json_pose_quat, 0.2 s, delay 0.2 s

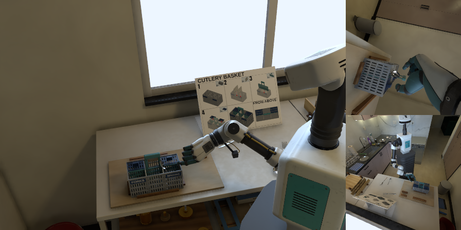R 523 -171 164, 85 18 -49, -18 98 5, 32, tips 15 14 124, 15 79 125, 6 43 74, -10 40 66, -22 39 59. Base. Camera -132 721 1129, 51 -65 -56, -82 -57 -7
{"arm": {"position": [0.523, -0.171, 0.164], "rotation": [0.502, -0.065, 0.860, 0.067], "gripper": 0.032, "thumb": [0.015, 0.014, 0.124], "index": [0.015, 0.079, 0.125], "middle": [0.006, 0.043, 0.074], "ring": [-0.010, 0.040, 0.066], "little": [-0.022, 0.039, 0.059]}, "base": [0.000, 0.000, 0.000]}

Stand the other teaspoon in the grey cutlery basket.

{"arm": {"position": [0.477, -0.216, 0.172], "rotation": [0.383, 0.150, 0.910, 0.040], "middle": [0.006, 0.043, 0.073], "little": [-0.021, 0.039, 0.059]}}
